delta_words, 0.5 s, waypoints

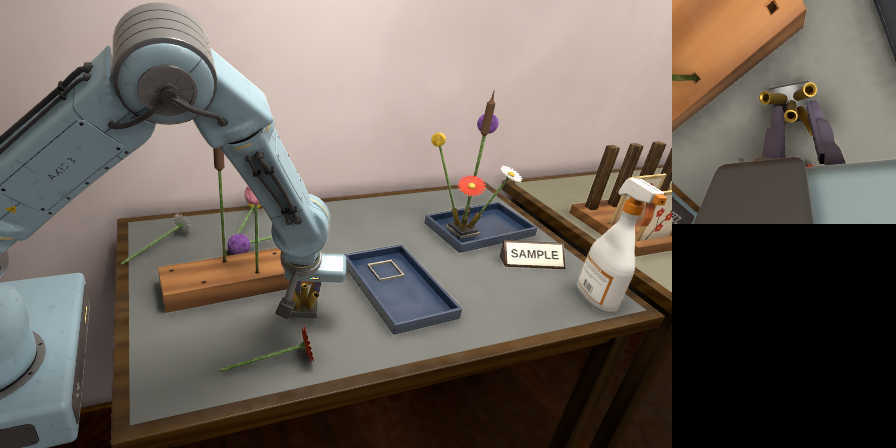R -25 571 752, 0 91 40, 100 0 1, 24. Base. Camera 628, 3 50 87, 100 -7 0

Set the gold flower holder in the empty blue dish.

R down 2 tipaway 0 close 24 B500500500
